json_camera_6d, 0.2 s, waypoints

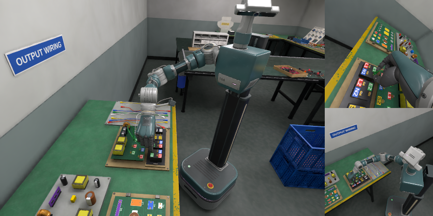R -46 167 750, 7 88 48, -15 48 -86, 4, tips 15 33 124, 16 61 125, 6 44 71, -10 41 66, -22 39 59. Base. Camera 1425, 5 -84 -54
{"arm": {"position": [-0.046, 0.167, 0.750], "rotation": [0.986, 0.014, -0.165, -0.151, 0.480, -0.864], "gripper": 0.004, "thumb": [0.015, 0.033, 0.124], "index": [0.016, 0.061, 0.125], "middle": [0.006, 0.044, 0.071], "ring": [-0.010, 0.041, 0.066], "little": [-0.022, 0.039, 0.059]}, "base": [0.000, 0.000, 0.000]}

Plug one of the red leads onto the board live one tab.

{"arm": {"position": [-0.046, 0.167, 0.751], "rotation": [0.986, 0.014, -0.165, -0.151, 0.481, -0.864], "gripper": 0.004, "thumb": [0.015, 0.032, 0.124], "index": [0.015, 0.062, 0.125], "middle": [0.006, 0.043, 0.073], "ring": [-0.010, 0.041, 0.066], "little": [-0.021, 0.040, 0.059]}, "base": [0.000, 0.000, 0.000]}
